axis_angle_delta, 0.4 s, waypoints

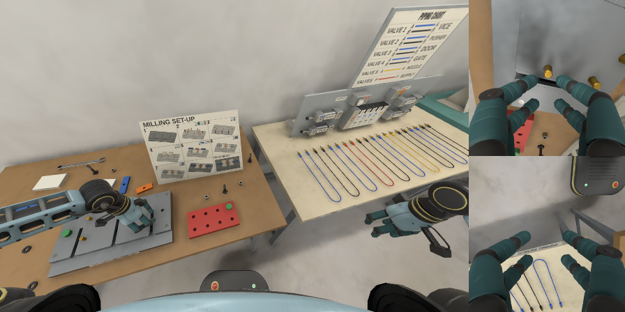R 269 -450 162, 0 0 -100, 0 100 0, 40, tips 19 -28 131, 19 28 131, -19 28 131, -19 -28 131. L 329 327 72, 7 -12 -99, 86 50 1, 22, tips 19 19 131, 19 -19 131, -19 -18 131, -19 18 131. Base. Head 0 50. Camera 129 0 668, 65 0 -76, 0 -100 0

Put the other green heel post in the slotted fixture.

right position: 0.0 0.0 0.0; gripper: 4.0; thumb: 0.0 0.0 0.0; index: 0.0 0.0 0.0; middle: 0.0 0.0 0.0; ring: 0.0 0.0 0.0
left position: 3.0 -13.6 2.7; rotation: -0.90 -0.43 -0.01 5.3; gripper: 2.2; thumb: 0.0 0.0 0.0; index: 0.0 -0.1 0.0; middle: 0.0 -0.1 0.0; ring: 0.0 0.1 0.0
